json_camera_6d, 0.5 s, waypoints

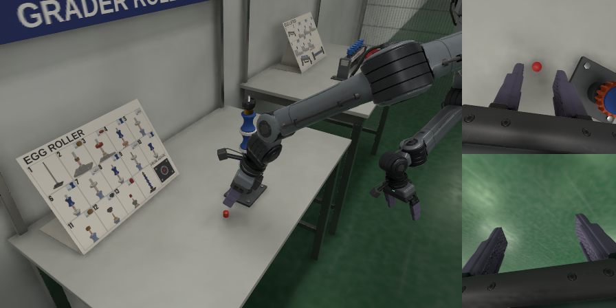R 623 200 1181, 40 81 44, -38 -29 88, 94. L 1 125 962, -41 69 59, 29 -52 81, 42. Base. Camera 1450, 0 -84 -55
{"right": {"position": [0.623, 0.200, 1.181], "rotation": [-0.835, 0.514, -0.195, -0.382, -0.289, 0.878], "gripper": 0.094}, "left": {"position": [0.001, 0.125, 0.962], "rotation": [-0.863, -0.504, -0.015, 0.289, -0.518, 0.805], "gripper": 0.042}, "base": [0.000, 0.000, 0.000]}

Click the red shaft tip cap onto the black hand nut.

{"right": {"position": [0.623, 0.200, 1.181], "rotation": [-0.835, 0.514, -0.195, -0.382, -0.288, 0.878], "gripper": 0.094}, "left": {"position": [-0.008, 0.134, 0.966], "rotation": [-0.854, -0.520, -0.025, 0.291, -0.517, 0.805], "gripper": 0.042}, "base": [0.000, 0.000, 0.000]}
